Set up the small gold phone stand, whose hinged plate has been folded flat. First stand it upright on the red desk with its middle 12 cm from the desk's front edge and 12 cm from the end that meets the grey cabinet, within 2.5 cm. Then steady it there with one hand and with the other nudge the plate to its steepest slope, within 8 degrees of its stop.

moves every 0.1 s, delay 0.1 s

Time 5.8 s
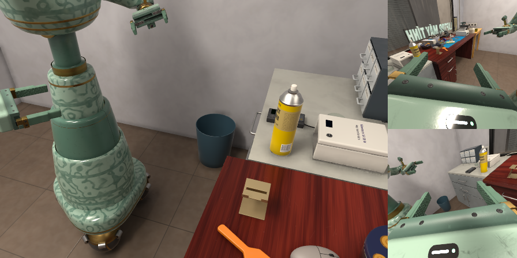C536 R410599415582508557556510418110e349525393 L462590526519508402406530484110e384560596

hold
R500499500
L500499500
Re499500497 Le499504502
Re498500496 Le498507503
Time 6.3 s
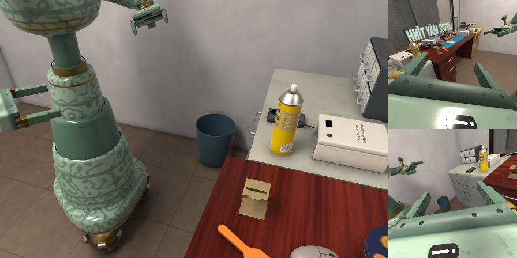C536 R410599415582508557556510418110e349525393 L462589526519508402406530484110e384560596

Re497500495 Le497509504
Re498499494 Le498509504
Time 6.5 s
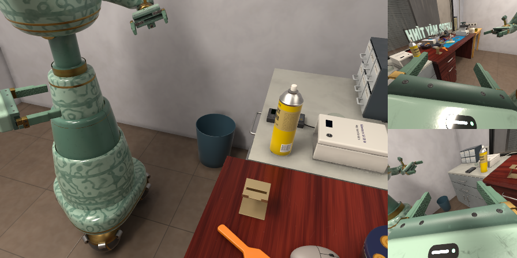C536 R410599415582508557556510418110e348525392 L461589526519508402406530484110e384562597

Re498499494 L500499501e498511505
Re498499493 Le497513505
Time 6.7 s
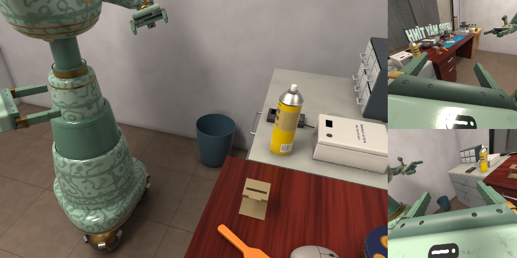C536 R410599415582508557556510418110e348525390 L462589526519508402406530484110e383564598

Re497500493 Le497515506
R500498500e498499493 L500499500e498516506
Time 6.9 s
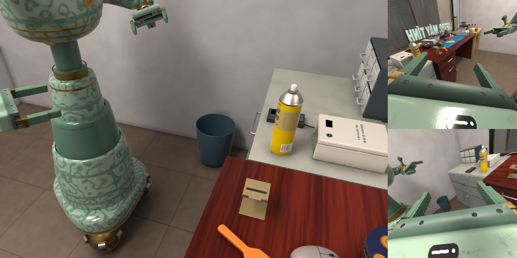C536 R410599415582508557556510418110e347525389 L461590527519508402406530484110e383567599

Re499499493 Le498516507
Re499500494 Le499516507
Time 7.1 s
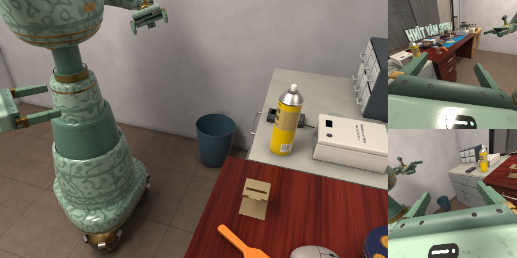C536 R410599415582508557556510418110e347524387 L462589526519508402406530484110e382570601

Re500500494 Le499516507
R499500501e500500495 Le499517507
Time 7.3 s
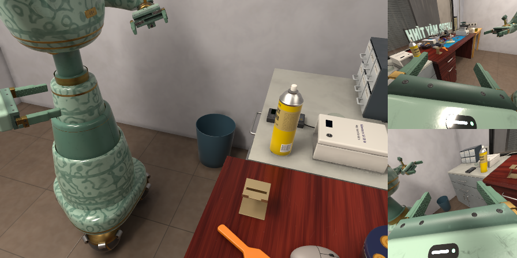C536 R410599415582508557556510418110e347524386 L462589526519508402406530484110e382574602

Re501500495 Le500517507
Re501500496 L500499500e501517507
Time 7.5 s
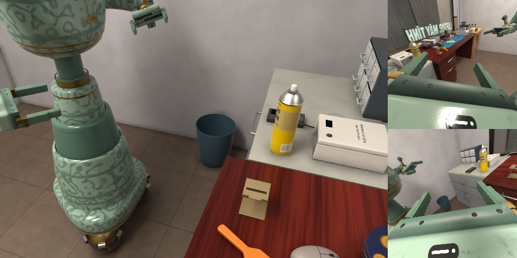C536 R410599415582508557556510418110e347524385 L462589526519508402406530484110e382577604

Re502500496 Le501517507
Re503500496 Le501517507
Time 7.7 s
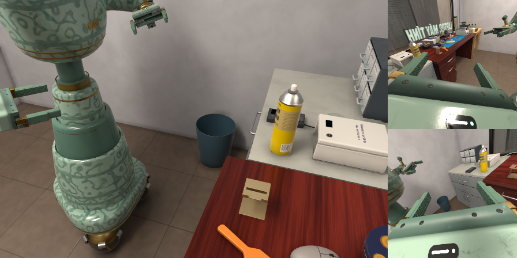C536 R410599415582508557556510418110e347524384 L462589526519508402406530484110e382581605

Re504500497 Le502517506
Re504500498 Le502517506
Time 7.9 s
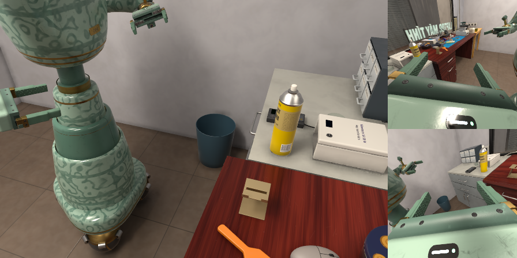C536 R410599415582508557556510418110e348524384 L462589526520508402406530484110e383584606

Re504500498 L499500500e503517506
R500500500e505500499 Le503517506
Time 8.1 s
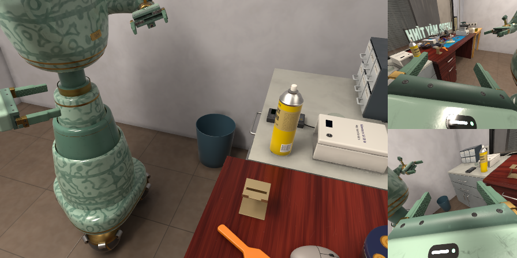C536 R410599415582508557556510418110e349524383 L462589526520508402406530484110e383588608

Re505500499 Le504516506
Re505500500 Le504513505
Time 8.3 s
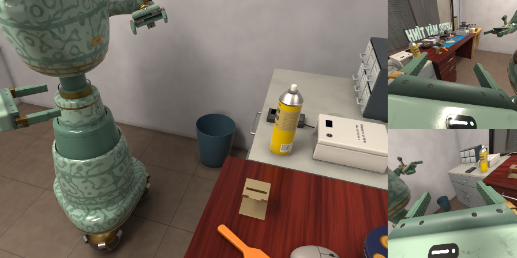C536 R410599415582508557556510418110e350524383 L461589526520508402406530484110e384591609

Re504500500 Le503510503
R499500501e503501500 Le502507502
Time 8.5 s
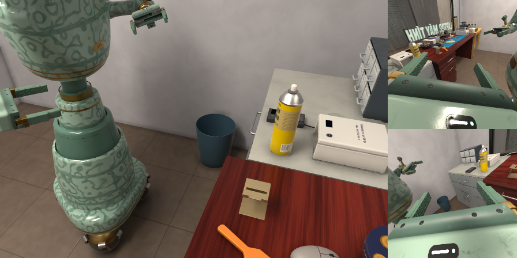C536 R410599415582508556556510418110e351523383 L462589526519508402406530484110e385593610

L500501501
R500501500e501501500 Le501504501
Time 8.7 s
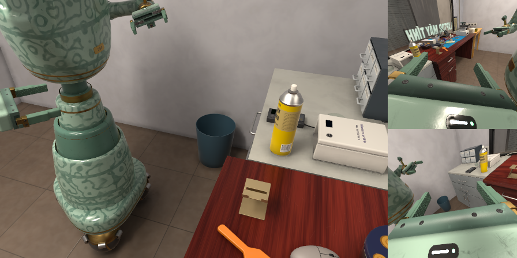C536 R410599415582508557556510418110e351523383 L461589526519508402406530484110e385594610

hold
hold
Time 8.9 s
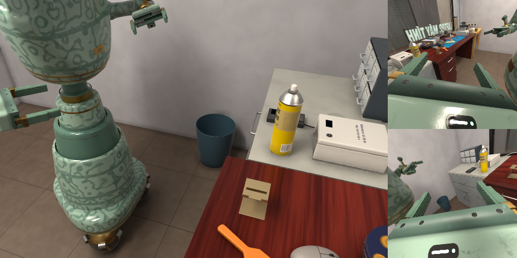C536 R410599415582508557556510418110e351524383 L461590527520508402406530484110e385595611

hold
hold
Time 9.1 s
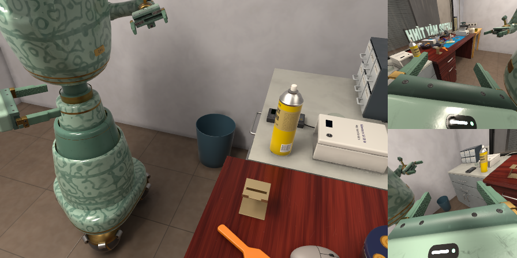C536 R410599415582508557556510418110e351524383 L462589527520508402406530484110e385595611

R503501499500501501500 L502501497
R509502497500503502500 L506503492500501499500
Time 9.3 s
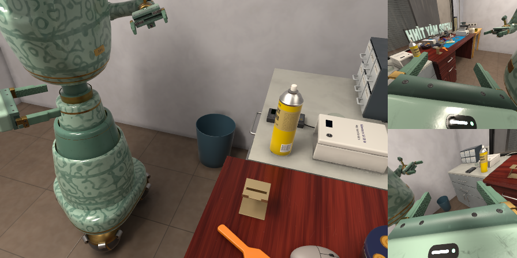C536 R410599415582508556555510417110e351524383 L462590526519508402406530484110e386595610

R522503493499507505500 L515508482501501497500
R535505490499511508500 L522512473502501495500e529522479
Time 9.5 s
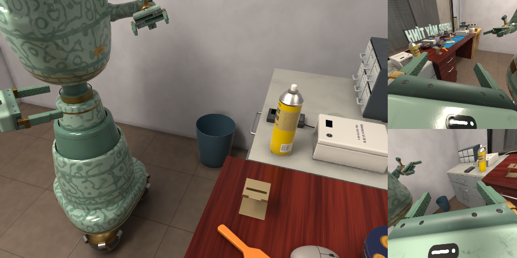C536 R414600413584511553551511415110e351523383 L464591523519508402406532485110e390598608

R544506487498514511500 L528515466503501494500e535524471
R547508485498516512500 L531517462503502493500e538523468
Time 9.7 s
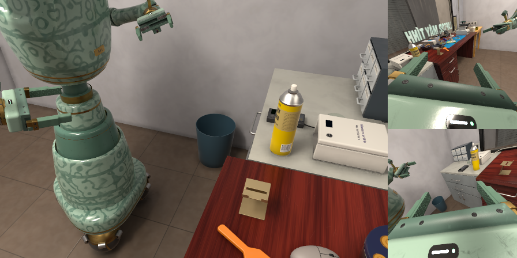C536 R423601411588517544542514410110e352523383 L470594516518509402408536486110e397603603

R548508484497516513500 L532517460503502493500e539520465
R548508484497515513500 L533518460503501493500e537516464
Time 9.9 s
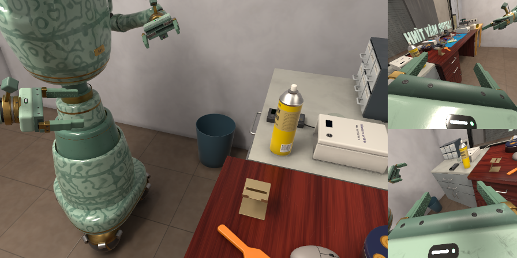C536 R434603408591526534530515406110e352524383 L477598507517510402409541488110e405608595

R547508484497513513500 L533517460504501493500e535512463
R545507486498512513500 L531517461504501493500
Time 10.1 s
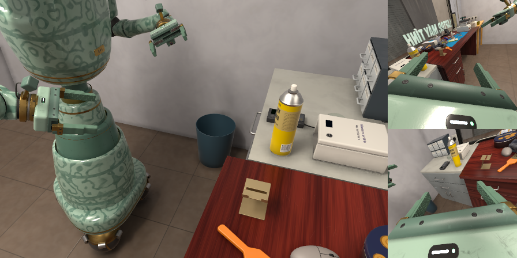C536 R443605404591535524520516403110e352527383 L483601499517511402412546490110e412610588

R533505490498508510500 L522513471503501495500
R520503494499505507500 L514508482502501497500
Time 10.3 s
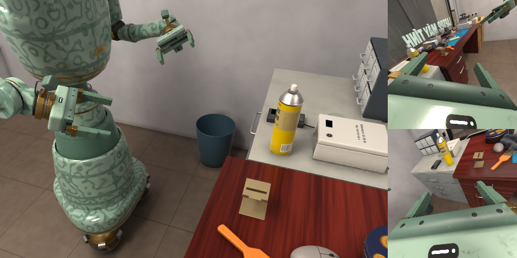C536 R451606402589542518513516402110e353531382 L489604492516513402413549492110e418611582

R513502495499503505500 L509505489501500498500
R512502496499503504500 L508505490501500498500
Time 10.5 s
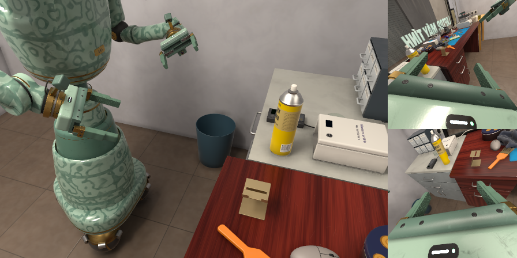C536 R454607401588545516510516402110e353533382 L491605490516513402414551493110e420611580

R513502496499503504500 L509505489501500498500
R513502496500503504500 L510504489501500498500
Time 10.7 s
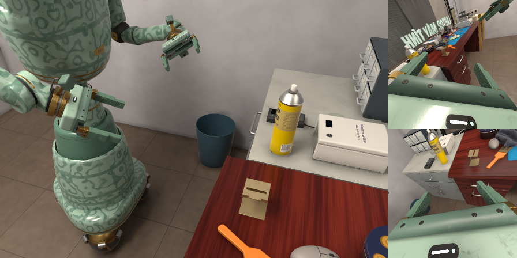C536 R457607400587548514507515401110e354536382 L492606488516513402415552494110e422611578

R512502496500502504500 L509505489501500498500
R511501496500502503500 L508504490501500498500
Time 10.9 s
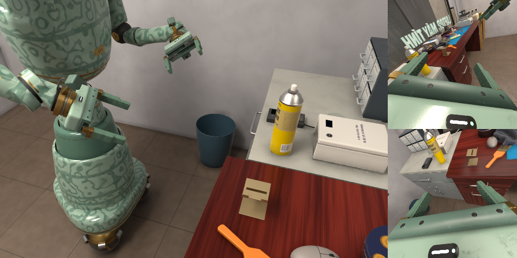C536 R460608399586550512505516401110e355538382 L495607485516514402416553494110e424611576

R511501497500502503500 L507504490501501498500
R511501497500502503500 L508504491501501498500
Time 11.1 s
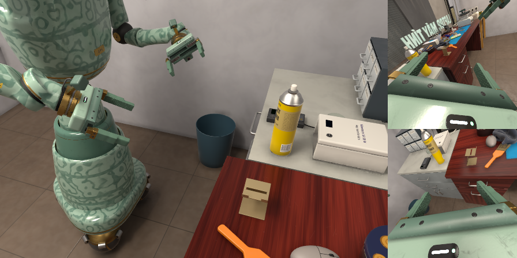C536 R462608398585552511503516401110e355540382 L496608483515514402416555495110e426611574

R511501497499501503500 L508504491e506499488
R511501497499501503500 L507503491500500498500
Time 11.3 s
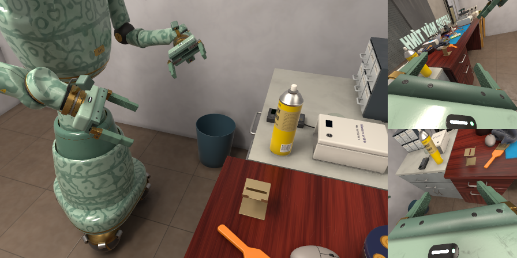C536 R464608398584554510502516401110e357542381 L498609481515514402417555495110e427611572

R510502498500501504500 L507504491501500498500
R510502498500501504500 L507504491
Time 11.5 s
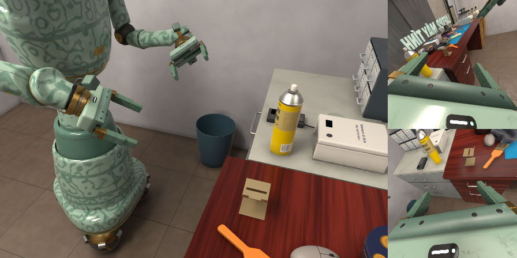C536 R467609397582556510501516401110e359543381 L499610479515515402418557496110e429611569

R510502497500502504500 L508504491501500499500
R517503495501503505500 L512506485501500497500
